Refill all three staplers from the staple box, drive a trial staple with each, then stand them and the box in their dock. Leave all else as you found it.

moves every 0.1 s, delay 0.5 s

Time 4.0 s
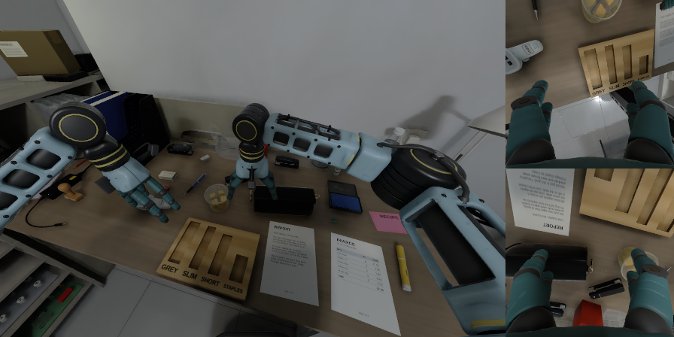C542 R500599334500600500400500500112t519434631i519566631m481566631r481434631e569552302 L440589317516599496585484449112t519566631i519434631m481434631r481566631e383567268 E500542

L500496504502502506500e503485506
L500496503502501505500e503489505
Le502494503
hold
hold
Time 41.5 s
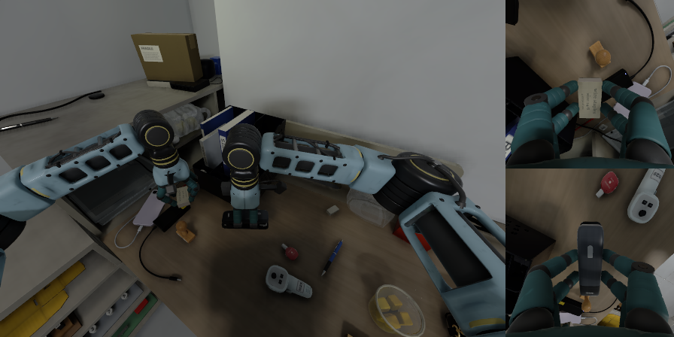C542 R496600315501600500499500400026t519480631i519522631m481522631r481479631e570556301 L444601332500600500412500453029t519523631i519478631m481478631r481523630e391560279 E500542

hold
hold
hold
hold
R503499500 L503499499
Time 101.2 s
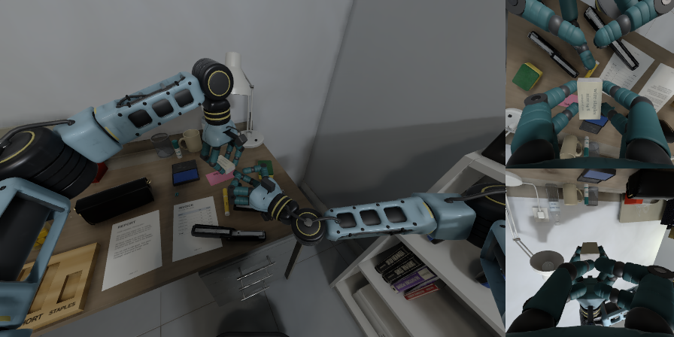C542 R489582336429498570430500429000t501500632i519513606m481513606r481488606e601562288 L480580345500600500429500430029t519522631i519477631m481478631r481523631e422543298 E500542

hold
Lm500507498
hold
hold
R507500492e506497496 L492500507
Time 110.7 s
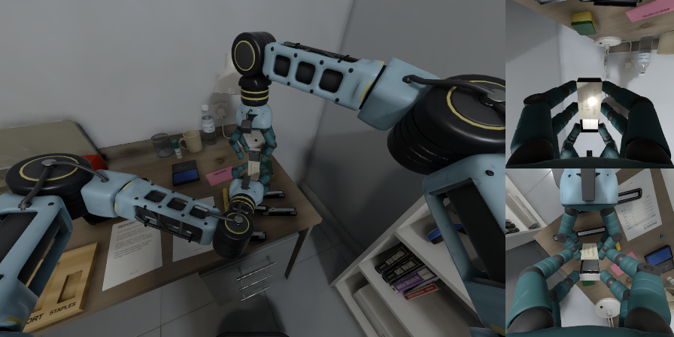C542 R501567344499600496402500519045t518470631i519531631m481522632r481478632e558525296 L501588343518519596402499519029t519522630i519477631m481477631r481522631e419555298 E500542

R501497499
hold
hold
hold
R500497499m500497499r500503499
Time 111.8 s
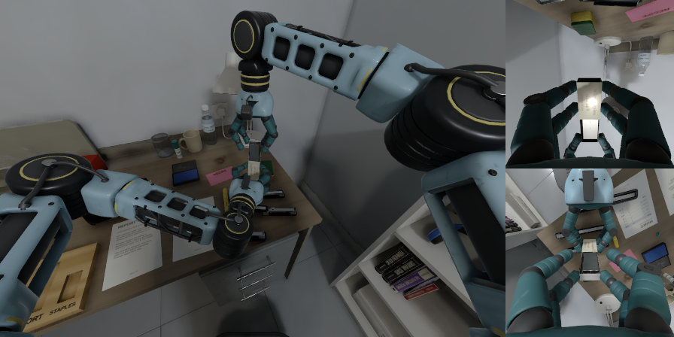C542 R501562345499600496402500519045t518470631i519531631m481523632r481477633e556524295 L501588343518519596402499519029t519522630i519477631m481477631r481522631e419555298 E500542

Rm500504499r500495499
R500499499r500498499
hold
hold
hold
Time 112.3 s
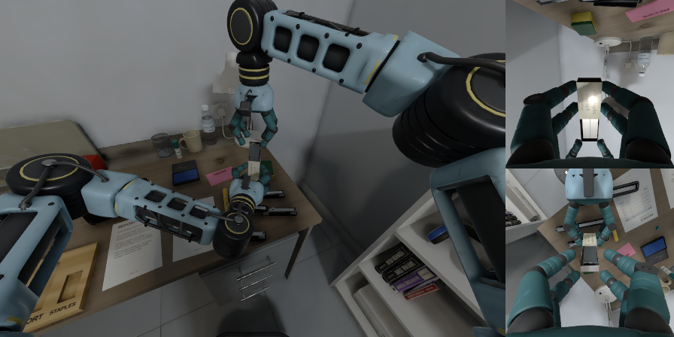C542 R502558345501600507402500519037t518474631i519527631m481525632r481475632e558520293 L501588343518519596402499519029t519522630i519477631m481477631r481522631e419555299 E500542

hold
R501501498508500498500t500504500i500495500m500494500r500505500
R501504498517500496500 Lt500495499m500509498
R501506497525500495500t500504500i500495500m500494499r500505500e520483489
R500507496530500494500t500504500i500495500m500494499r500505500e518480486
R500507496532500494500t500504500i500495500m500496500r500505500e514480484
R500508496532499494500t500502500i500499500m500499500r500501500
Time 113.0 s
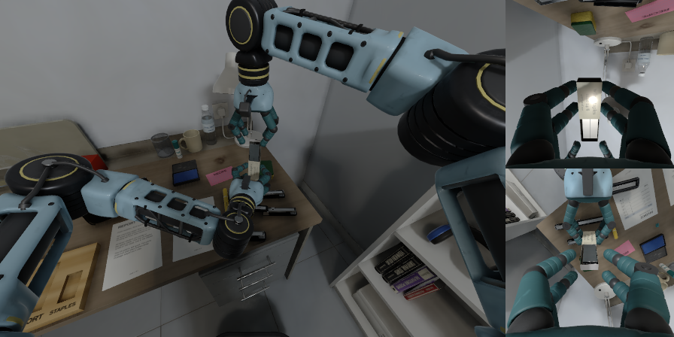C542 R502558345502600510402500519035t518475631i519526631m481526631r481474631e559520293 L501588343518519596402499519029t519522630i519477631m481477631r481522631e419555298 E500542

R500507496527499495500t500504499i500492498m500493498r500508498
R500506497521499496500t500502500i500498500m500499500r500502500
Rt500506498i500490497m500490497r500510497
R500501498505500499500t500499501i500501501m500501501r500499501
Rt500499501i500503501m500503501r500497501
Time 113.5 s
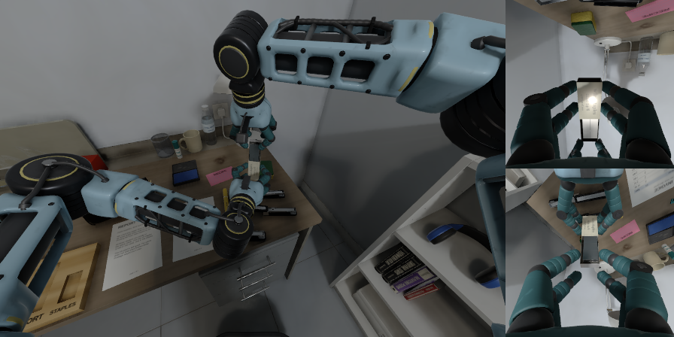C542 R502561346510588546402501519022t518481631i519519631m481518631r481481631e566512287 L501588343518519596402499519029t519522631i519477631m481477631r481522631e419555299 E500542

hold
hold
hold
hold
R500502499
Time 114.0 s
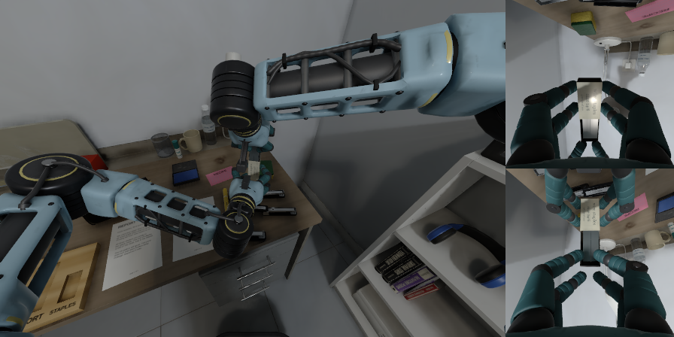C542 R502563346513574566402501519013t518484630i519514630m481513630r481486630e566509285 L501588343518519596402499519029t519522631i519477631m481477631r481522631e419555299 E500542

R500504500
R500505500499499500500
R500505499
R501504499499500501500
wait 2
R500499499
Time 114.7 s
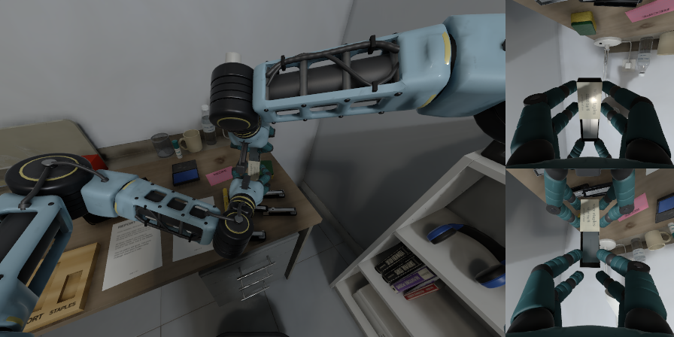C542 R502564346513574566402501519018t518483631i519517631m481517631r481483631e566510285 L501588343518519596402499519029t519522631i519477631m481477631r481522631e419555299 E500542

hold
hold
hold
R500496494
R499495489
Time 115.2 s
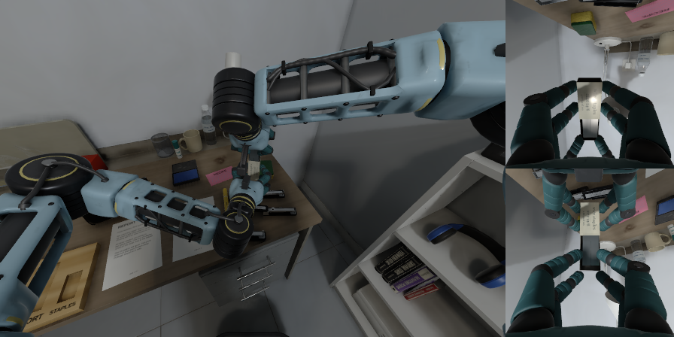C542 R502565346512575565402500519018t518483631i519517631m481517631r481483631e566510286 L501588343518519596402499519029t519522631i519477631m481477631r481522631e419555299 E500542

R499498484
R500505481
R501512483e501497498
R502516487
R502512492
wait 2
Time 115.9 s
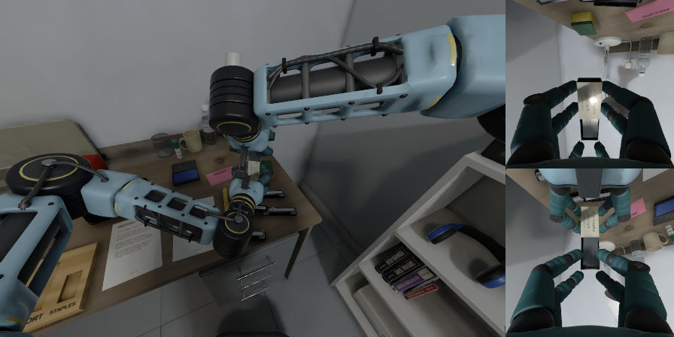C542 R501565341512575565402500518018t518483631i519517631m481517631r481483631e567509285 L501588343518519596402499519029t519522631i519477630m481477631r481522631e419555299 E500542

hold
hold
hold
hold
R501501500502499499500 L500499501502500500500
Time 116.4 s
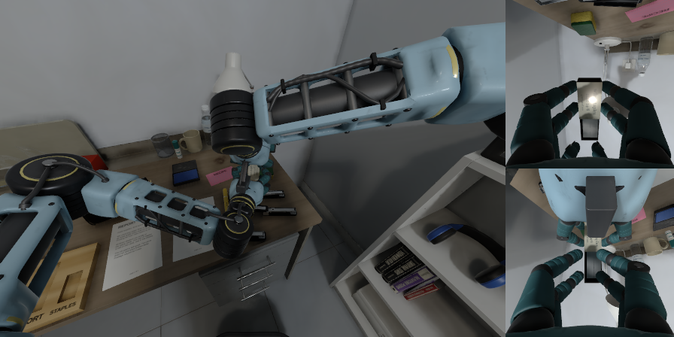C542 R502569338512575565402500519018t518483631i519517631m481517631r481483631e567509284 L501588343518519596402499519029t519522631i519477631m481477631r481522631e419555299 E500542

R501502502505499499500 L501500503505500499500
R501503504509499498500 L501501506509500498500
R501503505513500498500 L502501508513500498500
R501504504515500497500 L502500509516500498500
R501503503516500497500 L502500509516500497500
R501503502515500497500 L502500508515500497500
R500503500514500498500 L502499508514500497500
R500502500512500498500e487497497 L502499507512500498500
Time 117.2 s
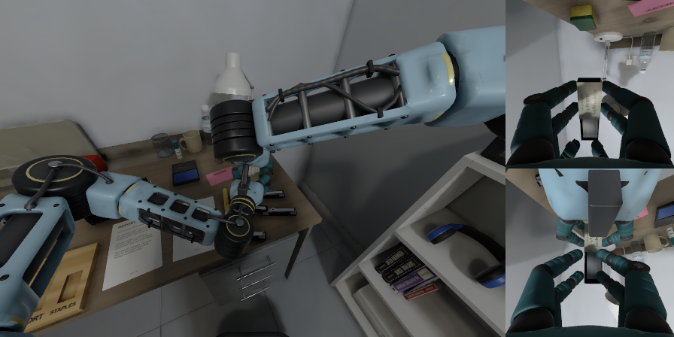C542 R502570340513567573402500518018t518483631i519517631m481517631r481483631e566509284 L501588346518508598402499518029t519522631i519477631m481477631r481522631e420557299 E500542

R500501499510500498500 L502499506510500499500
R500500499508500499500 L501499504508500499500e508501502
R501501499506500499500 L501499502506500499500e506501501
hold
hold
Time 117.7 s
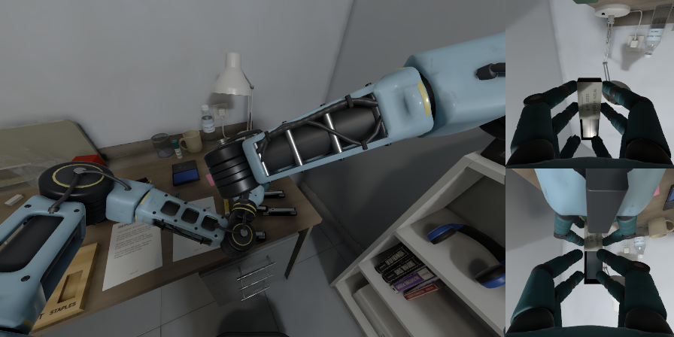C542 R502571341516551585402501518018t518483631i519517631m481517631r481483631e560507283 L502587349518488598402499518029t519522631i519477630m481477631r481522631e424561300 E500542

hold
hold
R500499499
hold
Lt500495499i500509498m500509497
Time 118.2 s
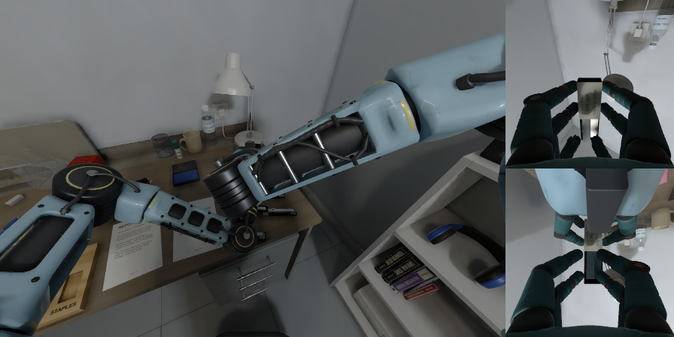C542 R503572341516544588402501518018t518483631i519517631m481517631r481483631e557507283 L503588351518480596402499518029t519522631i519477631m481477631r481522631e426562300 E500542

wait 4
L501499499
hold
hold
hold
R500499499496500501500 L500500496496500501500
R500498498491500502500 L499500493491500502500
R500496498485500503500 L498500489485500503500
R500495498481500503500 L498500486482500503500
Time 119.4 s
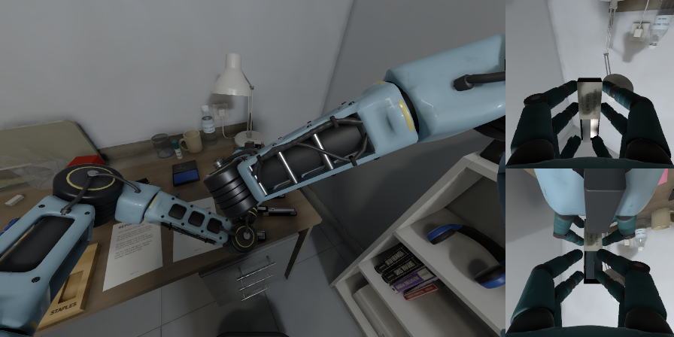C542 R502572341516544588402501518018t518483631i519517631m481517631r481483631e557507283 L503588351518480596402499518029t519522631i519477631m481478631r481523631e426562300 E500542

R500495498480500504500 L498499485480500503500
R500496498481499504500 L498498486481500503500e491486498
R500496498484499503500 L498498488484500503500e491489498
R500497498488500502500 L499498491488500502500e495491499
R500497499493500501500 L500499494
L500499497497500501500
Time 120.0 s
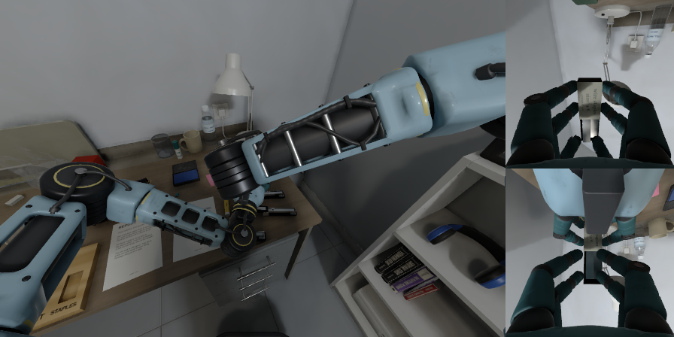C542 R502571341515562577402501518018t518483631i519517631m481517631r481483631e564508284 L502588347518501598402499518029t519522631i519477631m481478631r481523631e422560299 E500542

R501499499 L500499498
hold
hold
hold
hold
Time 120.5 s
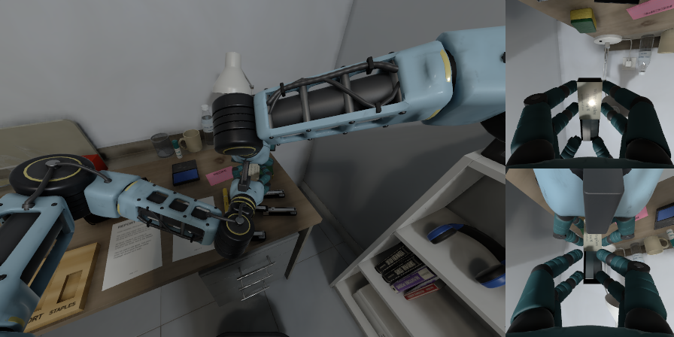C542 R502569340512575566402501517018t518483631i519517631m481517631r481483631e567510285 L501587343518518597402499518029t519522631i519477631m481478631r481523631e419555299 E500542

R499496497497500501500t500488500i500512500m500512500r500488500e500497500
R499492495493500501500t500486500i500514500m500514500r500486500
R499489497486501503500
R500489501480501504500
R499489505475500505500
R500489507473500505500
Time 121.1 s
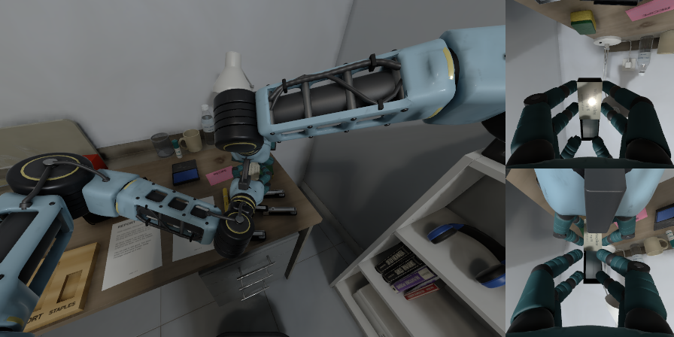C542 R502569340512576564401500517030t518477631i519523631m481522631r481478631e567510285 L501588343518519597402499518029t519522631i519477631m481478631r481523631e419555299 E500542

R500489507472500506500
R500489507472500506500
R500490506473500506500
R499491506476500505500
R500494507482500504500
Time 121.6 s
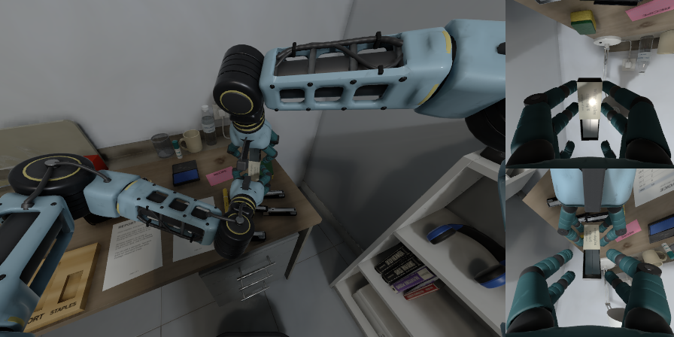C542 R502565341508591540402500518046t518469631i519531631m481531631r481469631e568514288 L501588343518519597402499518029t519522631i519477631m481478631r481523631e419555299 E500542

R501496508488500502500
hold
R501499502
hold
hold
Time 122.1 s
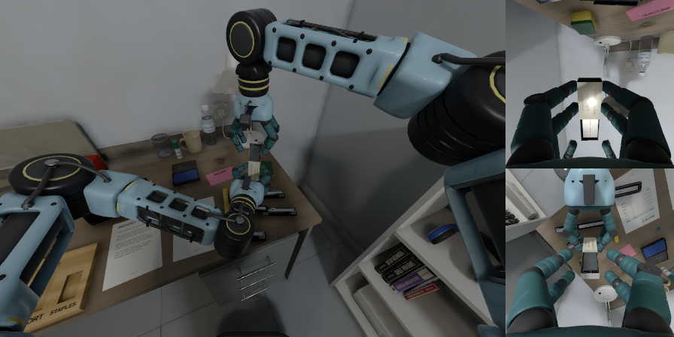C542 R501562343500600502402500518046t518469631i519531631m481531631r481469631e559521294 L501588343518519597402499518029t519522631i519477631m481478631r481523631e419555299 E500542

hold
R501504499
R501507499
R501509499e501502500
R501508499e501501500
R500505499
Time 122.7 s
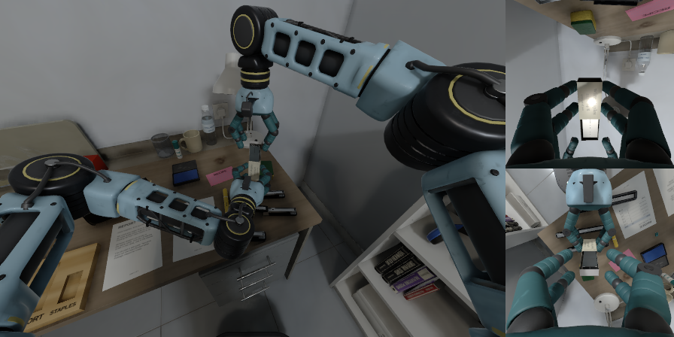C542 R502561345499600497402500518046t518469631i519531631m481531631r481469631e556523294 L501588343518519597402499518029t519522631i519477631m481478631r481523631e419555299 E500542

hold
R500501498
hold
hold
hold
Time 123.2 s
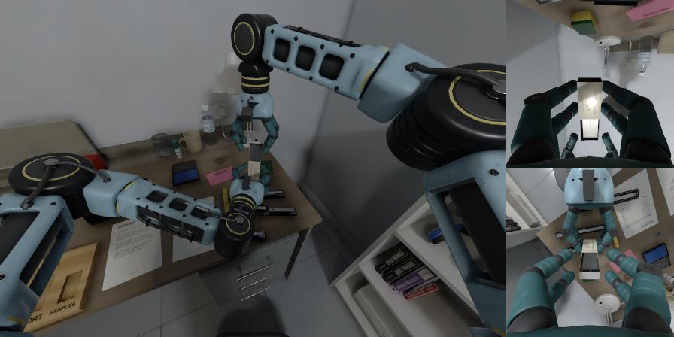C542 R502564345499600497402500518046t518469631i519531631m481531631r481469631e557523295 L501588343518519597402499518029t519522631i519477631m481478631r481523631e419555299 E500542

hold
Rm500493500r500508500
Rr500507500
Rm500493500r500507500
Rm500493500r500507500
Rm500493500r500506500
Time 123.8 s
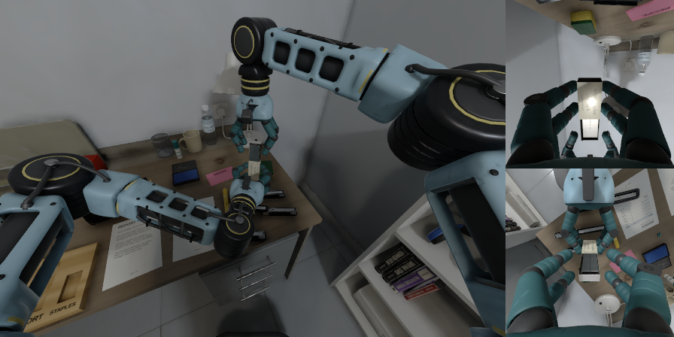C542 R502565345499600497402500518046t518469631i519531631m481531631r481469631e557523295 L501588343518519597402499518029t519522631i519477631m481478631r481523631e419555299 E500542

Rm500494500r500507500
Rm500493500r500508499
Rm500492499r500509498
Rm500490498r500511497
Rm500489497
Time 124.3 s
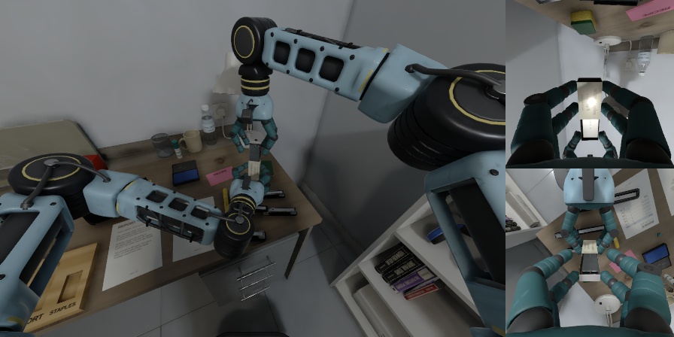C542 R502565345499600497402500518046t518469631i519531631m481522632r481477632e557523295 L501588343518519597402499518029t519522631i519477631m481478631r481523631e419555299 E500542

hold
hold
R501498499
R501496500
R501495500
R500495499
R500497499
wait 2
R501497499t500505500i500495500m500497499r500503499
R501495499m500506499r500495499
